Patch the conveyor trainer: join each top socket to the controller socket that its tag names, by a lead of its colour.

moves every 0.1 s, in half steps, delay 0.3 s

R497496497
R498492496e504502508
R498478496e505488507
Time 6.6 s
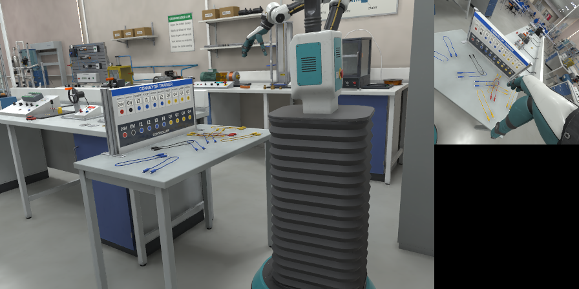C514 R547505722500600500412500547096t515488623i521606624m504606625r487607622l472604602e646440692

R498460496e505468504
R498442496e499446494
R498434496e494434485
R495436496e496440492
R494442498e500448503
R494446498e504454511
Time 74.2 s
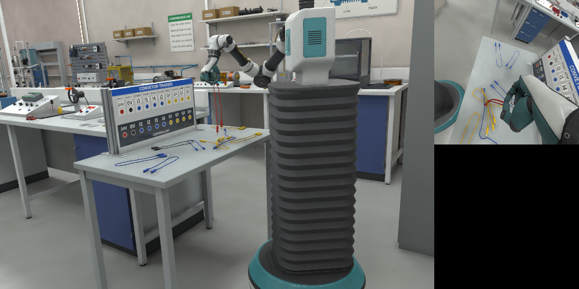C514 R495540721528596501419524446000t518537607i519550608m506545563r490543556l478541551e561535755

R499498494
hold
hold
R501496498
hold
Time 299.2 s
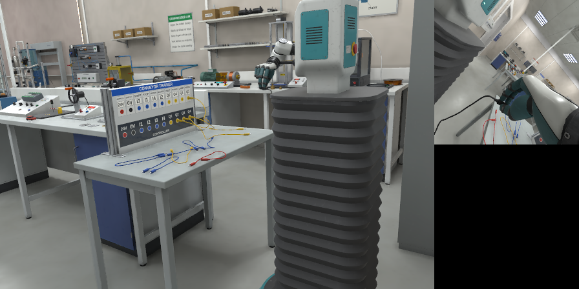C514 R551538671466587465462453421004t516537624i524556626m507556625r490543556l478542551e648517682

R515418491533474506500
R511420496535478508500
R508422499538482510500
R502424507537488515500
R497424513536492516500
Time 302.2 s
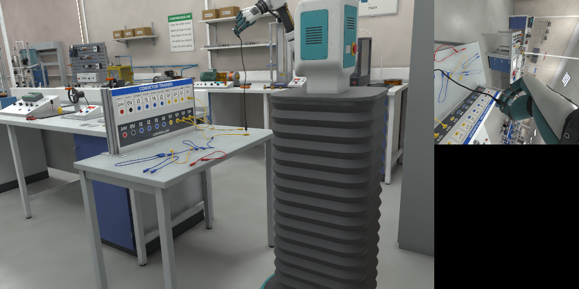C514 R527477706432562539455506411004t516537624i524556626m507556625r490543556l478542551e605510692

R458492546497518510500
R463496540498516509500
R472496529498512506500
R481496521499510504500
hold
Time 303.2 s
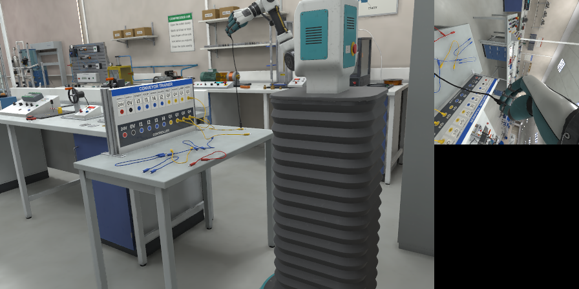C514 R518477718434558547443500418004t516537624i524556626m507556625r490543556l478542551e594512689

hold
B502500500
B508501500
B517503500
B527505500
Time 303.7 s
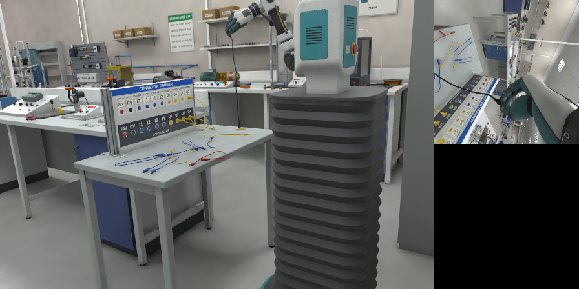C514 R518477718434558547443500418004t516537624i524556626m507556625r490543556l478542551e594512689

B535506500
B540506500
B542506501
R501496498 B540506501
B536506500
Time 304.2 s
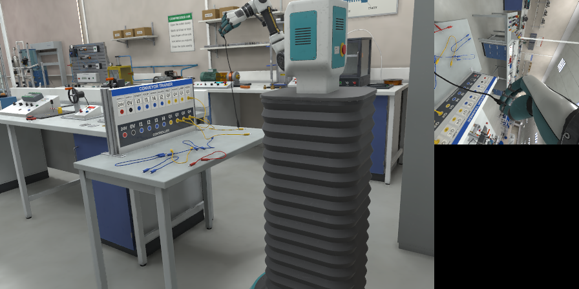C514 R507477723433558547443500418004t516537624i524556626m507556625r490543556l478542551e584512693

B528505500
B519503500
hold
hold
R507494495499500502500
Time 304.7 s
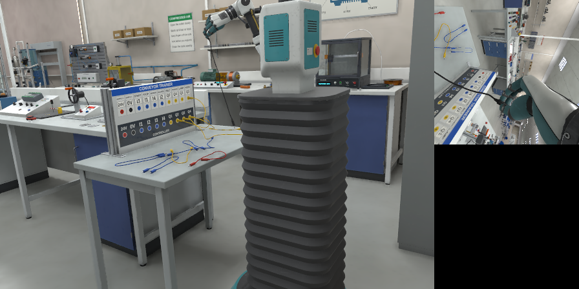C514 R489477732434559547443500418004t516537624i524556626m507556625r490543556l478542551e568512703

hold
hold
hold
hold
hold
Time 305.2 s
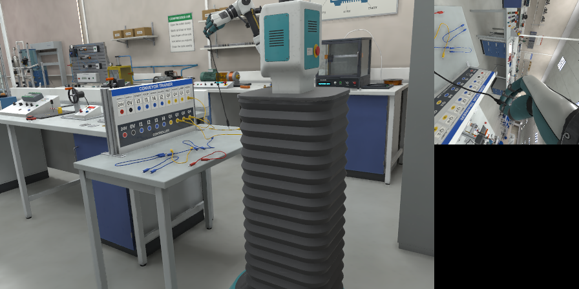C514 R490476731433558546443499418004t516537624i524556626m507556625r490543556l478542551e567512704

R504496495
hold
hold
hold
hold
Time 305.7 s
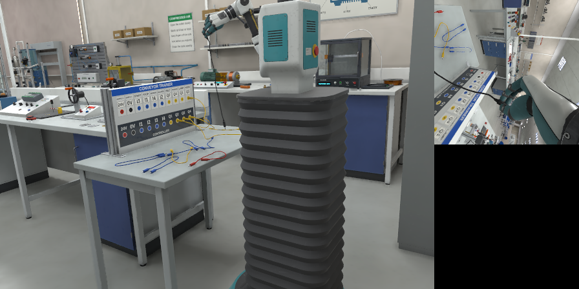C514 R489477732433558546443499418004t516537624i524556626m507556625r490543556l478542551e566512703

hold
hold
hold
hold
hold
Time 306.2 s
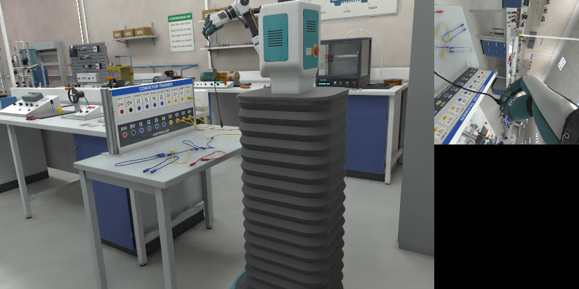C514 R489477732433558546443499418004t516537624i524556626m507556625r490543556l478542551e566512703

hold
hold
hold
hold
hold
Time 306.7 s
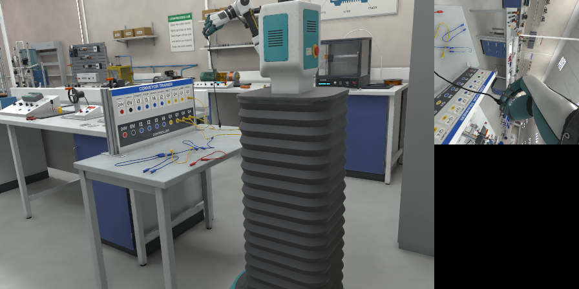C514 R489477732433558546443499418004t516537624i524556626m507556625r490543556l478542551e566512703

hold
hold
hold
hold
hold
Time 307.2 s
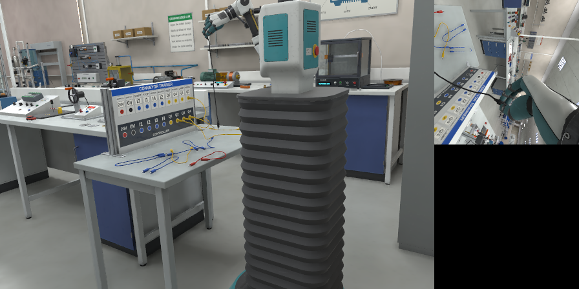C514 R489477732433558546443499418004t516537624i524556626m507556625r490543556l478542551e566512703

hold
hold
Rt502523490m499491496
hold
hold
